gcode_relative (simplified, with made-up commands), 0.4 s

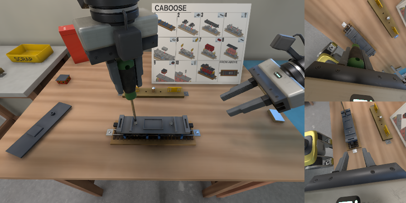R 340 -201 132, 3 71 -71, 100 -5 0, 43. L 327 48 211, 0 -1 -100, 51 -86 1, 32. Base. Head 0 48. Camera 119 0 386, 67 0 -74, 0 -100 0

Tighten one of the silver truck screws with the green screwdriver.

T2 G91 G1 X-0.2 Y0.0 Z-10.8 A0.0 B-0.1 C-3.8 S21.8
